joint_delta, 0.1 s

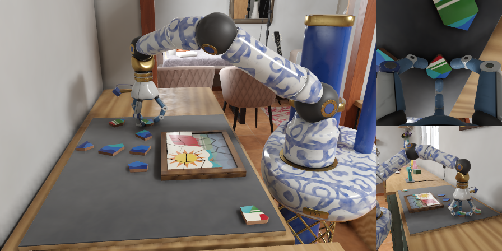R joints 51 54 -65 83 50 74 54, 76 -530 17, 0 0 -100, -100 -10 0, 49, tips 0 -33 134, 28 16 134, -28 17 134. Torso joints 469. Base. Camera 941 0 407, -85 -37 -37, -39 92 0

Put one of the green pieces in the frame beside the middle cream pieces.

R500500500502500499499499t500502500i498499499m502499499
